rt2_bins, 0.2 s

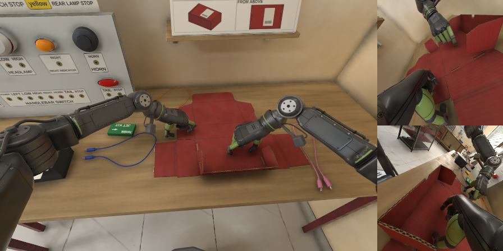R 436 -236 13, 2 3 -100, -2 100 3, 39, tips 12 11 119, 15 87 122, 6 44 74, -10 40 66, -21 40 60. L 546 -27 6, 2 -11 -99, -13 98 -11, 32, tips 16 -15 107, 16 -79 108, 6 -43 74, -10 -41 66, -21 -39 60. Base. Camera 99 -8 545, 67 -7 -74, -11 -99 0

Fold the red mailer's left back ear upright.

0 128 128 127 128 128 128 157 128 128 128 128 129 129 128 128 128 128 128 128 128 128 128 130 126 128 128 128 127 172 128 128 128 128 128 128 128 128 128 128 128 128 128 128 128 128 128 128
